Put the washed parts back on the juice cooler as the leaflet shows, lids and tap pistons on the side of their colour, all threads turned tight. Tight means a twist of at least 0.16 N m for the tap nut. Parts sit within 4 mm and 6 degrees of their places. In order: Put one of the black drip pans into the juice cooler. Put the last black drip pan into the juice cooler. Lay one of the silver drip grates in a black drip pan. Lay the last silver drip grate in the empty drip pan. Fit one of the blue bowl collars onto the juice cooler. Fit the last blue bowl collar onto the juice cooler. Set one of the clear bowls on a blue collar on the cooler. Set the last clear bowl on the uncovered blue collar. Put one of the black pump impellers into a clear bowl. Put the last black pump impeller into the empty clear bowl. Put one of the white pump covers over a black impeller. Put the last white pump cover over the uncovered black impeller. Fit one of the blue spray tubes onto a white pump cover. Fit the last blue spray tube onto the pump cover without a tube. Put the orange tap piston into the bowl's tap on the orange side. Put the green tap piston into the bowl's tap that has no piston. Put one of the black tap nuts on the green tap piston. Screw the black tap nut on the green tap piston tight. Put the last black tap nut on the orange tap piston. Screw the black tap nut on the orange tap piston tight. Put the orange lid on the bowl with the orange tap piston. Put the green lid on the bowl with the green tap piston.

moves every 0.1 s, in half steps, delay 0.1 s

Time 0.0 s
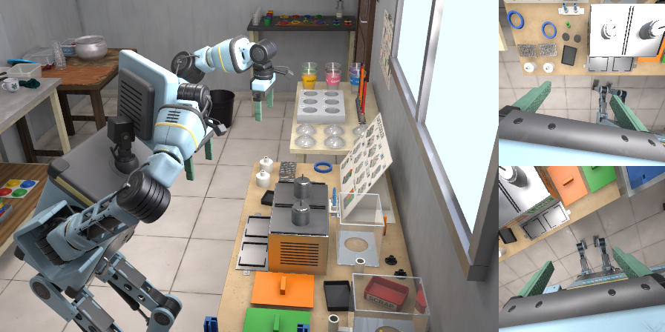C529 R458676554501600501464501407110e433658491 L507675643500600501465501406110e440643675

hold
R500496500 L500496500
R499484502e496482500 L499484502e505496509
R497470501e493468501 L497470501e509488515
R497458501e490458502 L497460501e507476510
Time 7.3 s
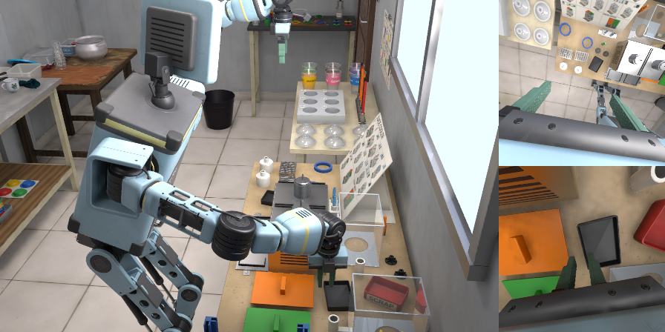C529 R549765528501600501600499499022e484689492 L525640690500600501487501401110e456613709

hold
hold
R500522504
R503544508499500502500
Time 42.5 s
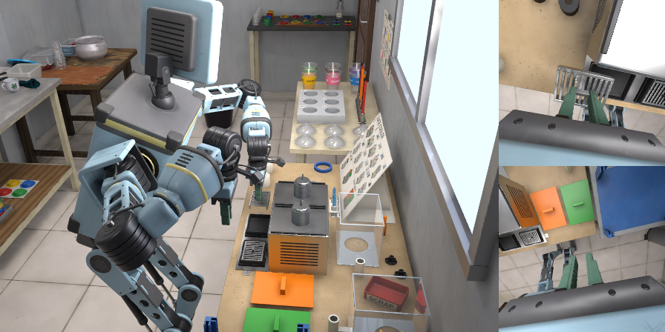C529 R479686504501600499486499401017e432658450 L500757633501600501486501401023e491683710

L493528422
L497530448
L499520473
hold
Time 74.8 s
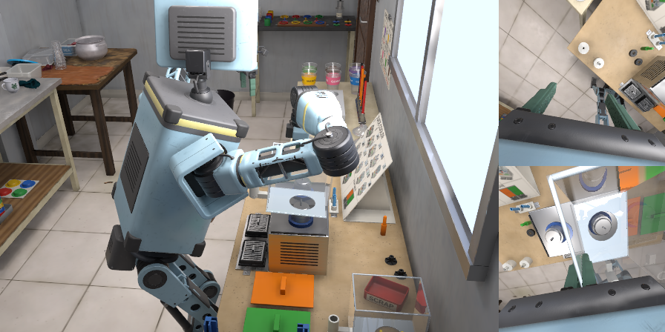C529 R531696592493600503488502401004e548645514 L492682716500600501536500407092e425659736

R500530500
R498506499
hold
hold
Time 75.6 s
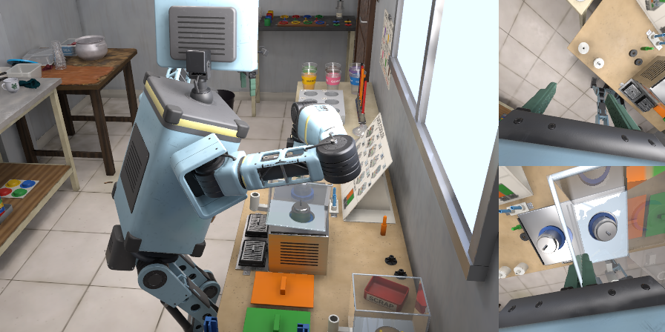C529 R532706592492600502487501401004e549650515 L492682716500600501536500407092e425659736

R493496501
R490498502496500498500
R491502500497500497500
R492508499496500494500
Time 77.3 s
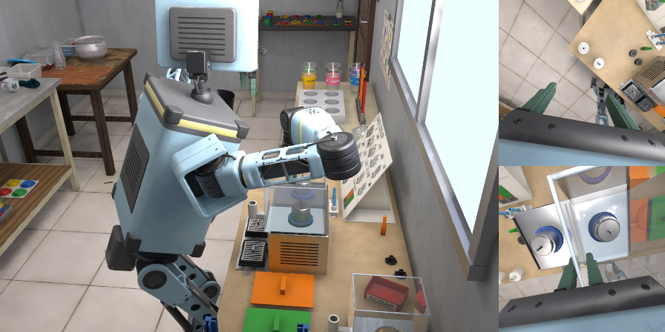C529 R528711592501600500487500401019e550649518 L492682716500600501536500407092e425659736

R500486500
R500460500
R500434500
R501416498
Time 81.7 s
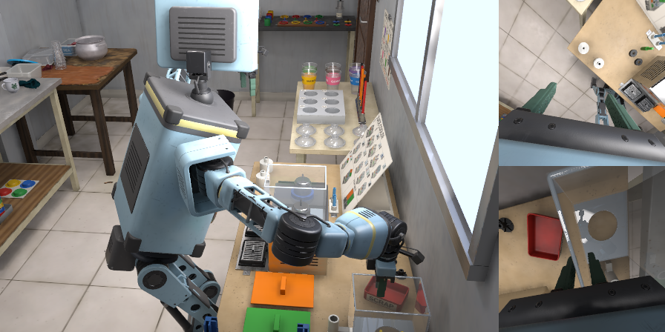C529 R583751507501600501487501401014e520673468 L492682716500600501536500407092e425659736

hold
R500496500
R500472500
R499444502
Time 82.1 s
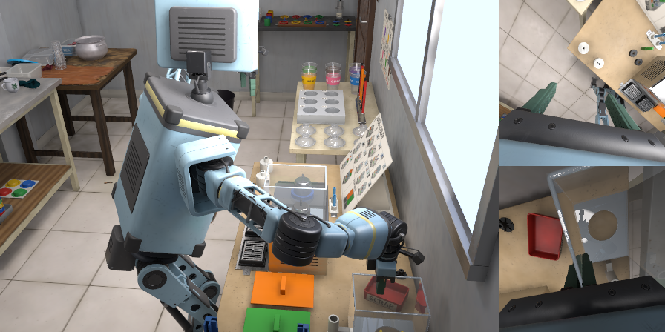C529 R583751507501600501487501401004e520673468 L492682716500600501536500407092e425660736

R496416514
R491400526
R488394532
R488396532
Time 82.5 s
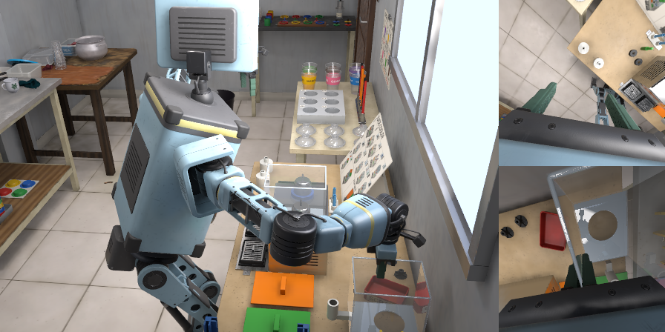C529 R582734509501600501487501401004e518671466 L492682716500600501536500407092e425659736

R490398533497498501500e512476507
R489396535e515472511
R487396534e517474512
R487398534e518474519
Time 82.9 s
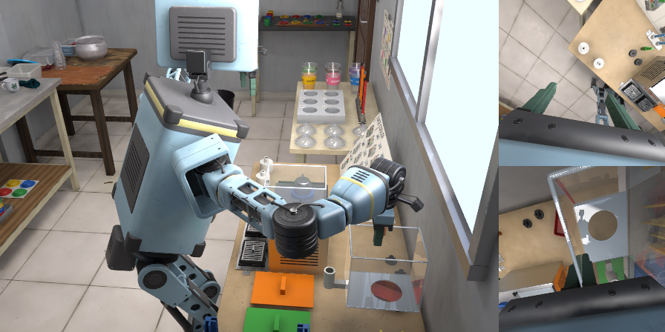C529 R579709517500600501487501401004e520665468 L492682716500600501536500407092e425659736

R489398535e522470520
R489396535e523466523
R487398534e525460528
R487400534499500502500e524458530
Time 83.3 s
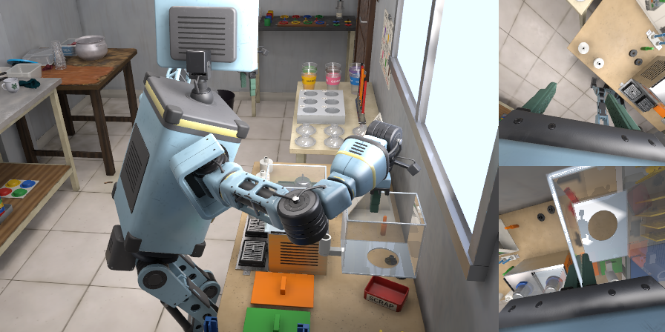C529 R576687524500600501487501401004e525658473 L492682716500600501536501407092e425659736

R486404537e526456535
R483414547e518448534
R477440566498498499500e518446539
R469460585497498501500e522454545
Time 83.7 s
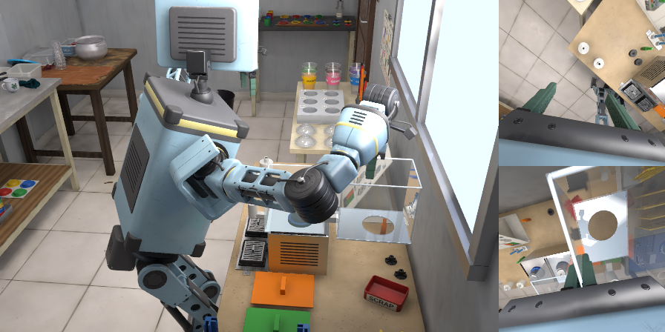C529 R573670532499600502487501401004e529650479 L492682716500600501536501407092e425659736

R464476596e526464549
R463486599499500502500e527466553
R463488599e525466557
R463490599497498501500e526464566
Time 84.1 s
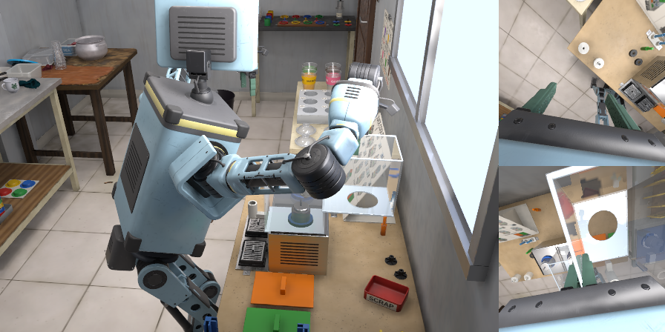C529 R565664552498600502487502401004e534641489 L492682716500600501536500407092e425659736

R463488599497498501500e524466570
R464488600498500504500e522468573
R464490600e520470579
R463488599e515470581
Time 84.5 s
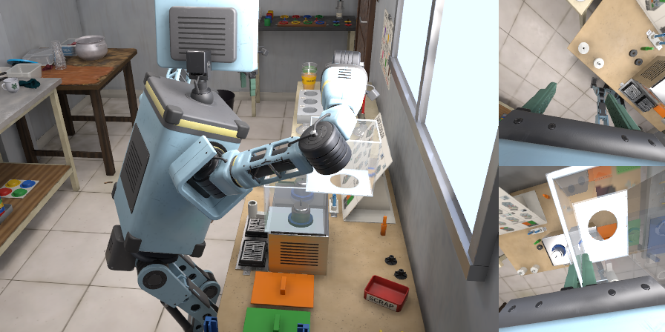C529 R557662574496600502488501401004e539634504 L492682716500600501536500407092e425659736

R463488599499498502500e510470585
R463486599e505472588
R463488598499500502500e501474592
R463490598e496478592
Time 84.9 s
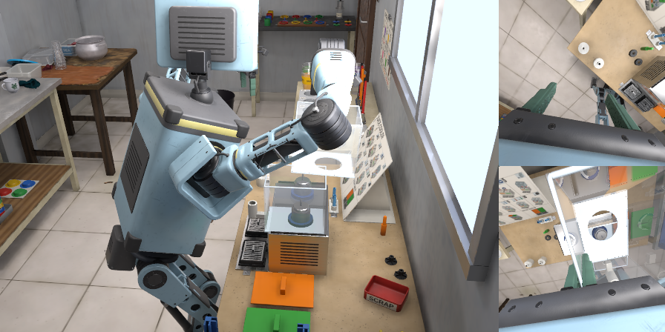C529 R548660596494600502488501401004e542628522 L492682716500600501536501407092e425659736

R463490598499500502500e491480594
R463498598e488488595
R467518590e490498587
R470540578497498501500e494510572
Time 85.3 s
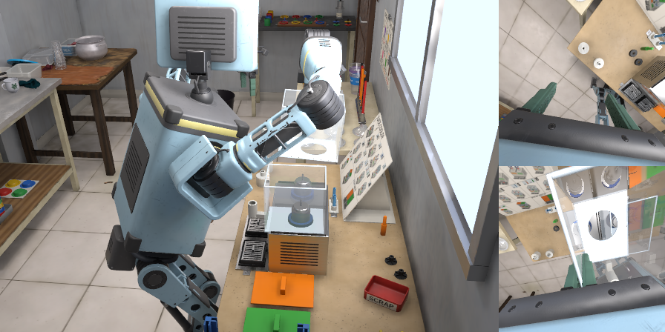C529 R540659618492600502488502401004e540624543 L492682716500600501536501407092e425659736

R481564548e505522544
R494582519497500501500e515530515
R500596500e523538497
R502600496e523540497
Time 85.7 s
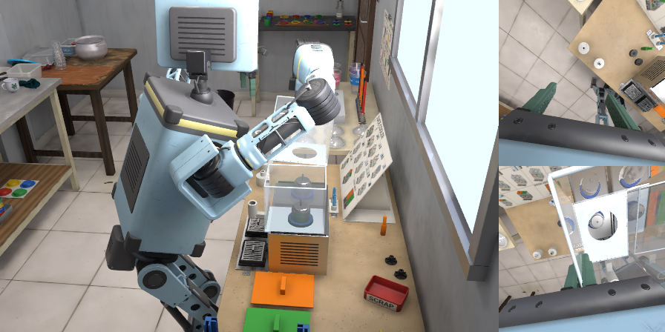C529 R535672631492600502488501401004e541629553 L492682716500600500536500407092e425660736

R499604497e522542501
R498598499e518542508
R499582497497500501500e515536506
R499562497e510528507
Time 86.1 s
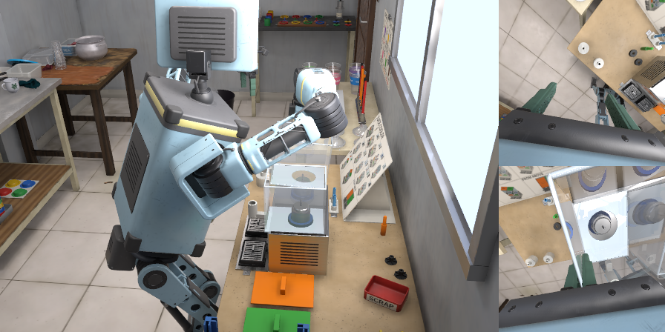C529 R535695631492600503488502401004e546638552 L492682716500600501536500407092e425659736

R501530498e505514504
R499508497e500502504
hold
hold
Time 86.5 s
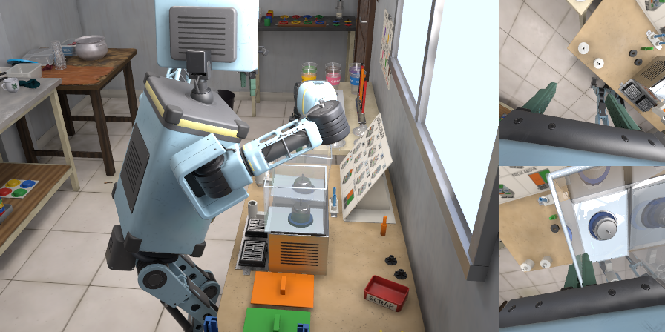C529 R535704630491600503488502401004e548642552 L492682716500600501536500407092e425659736

R500506500495500502500
R502514501
R500510500
R496502500
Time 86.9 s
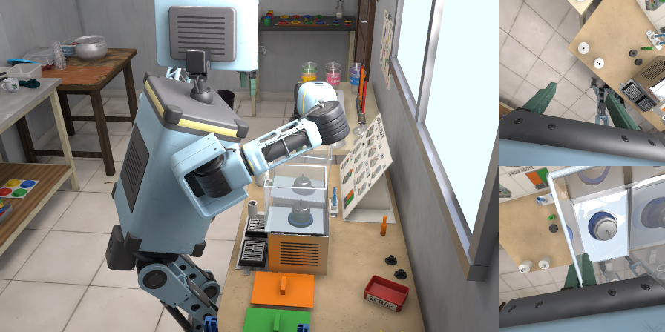C529 R536706631491600502488500401004e548643553 L492682716500600501536500407092e425659736

R492498499
R491498500496500500500
R491502500495502496500
R491506500497502492500
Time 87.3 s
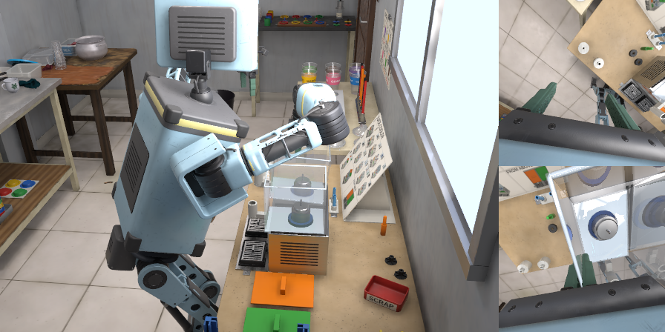C529 R534707631491600501488500401004e548643554 L492682716500600501536500407092e425659736

R494508499497500492500
R495510498496500494500
R496508498496500494500
R496506500
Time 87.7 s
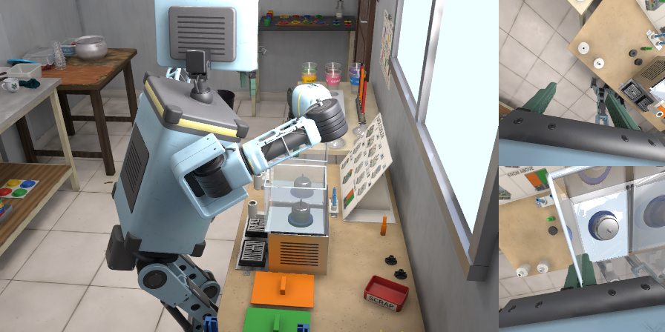C529 R533710631497600500487500401004e547642556 L492682716500600501536500407092e425659736

R497504501
R498502499498500499500
hold
hold
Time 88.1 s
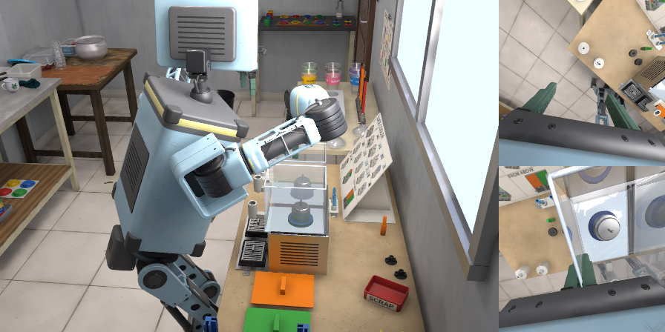C529 R532711631499600500487500401004e547642556 L492682716500600501536500407092e425659736

hold
R501502498500500500515
hold
hold
hold
